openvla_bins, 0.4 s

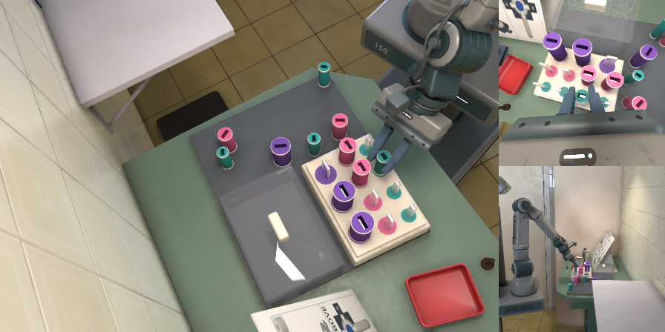R 228 -11 814, -30 71 64, -68 -63 38, 23. Camera 874, -13 -40 -91

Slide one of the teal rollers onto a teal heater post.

128 129 131 128 128 128 1
